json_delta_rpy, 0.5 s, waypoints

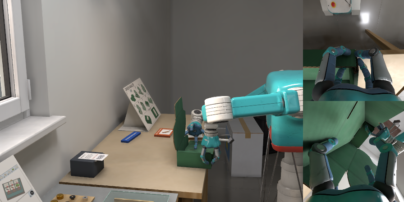R 484 -94 812, -3 96 -28, 16 28 95, 95, tips 0 -54 123, 55 0 123, 0 54 123, -55 0 123. L 380 135 783, -1 0 -100, -69 72 1, 23, tips 0 12 118, 17 0 118, 0 -24 121, -19 0 119. Base. Camera 280 1746 1410, 22 -95 -21, -98 -22 -1

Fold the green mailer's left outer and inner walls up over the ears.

{"right": {"position": {"x": -1.0, "y": -1.1, "z": -6.5}, "rotation": {"roll": -0.3, "pitch": 0.2, "yaw": 0.1}, "grip": 0.88, "thumb": {"thumb_x": 0.0, "thumb_y": -15.2, "thumb_z": -2.9}, "index": {"index_x": -0.5, "index_y": 0.0, "index_z": 0.3}, "middle": {"middle_x": 0.0, "middle_y": 0.3, "middle_z": 0.0}, "ring": {"ring_x": 1.0, "ring_y": 0.0, "ring_z": 0.4}}, "left": {"position": {"x": 0.1, "y": 2.0, "z": -0.4}, "rotation": {"roll": 0.2, "pitch": 0.1, "yaw": 0.3}, "grip": 0.05, "thumb": {"thumb_x": 0.0, "thumb_y": -6.6, "thumb_z": -4.5}, "index": {"index_x": -11.8, "index_y": 0.0, "index_z": -6.3}, "middle": {"middle_x": 0.0, "middle_y": 23.9, "middle_z": -12.5}, "ring": {"ring_x": 15.3, "ring_y": 0.0, "ring_z": -8.3}}}
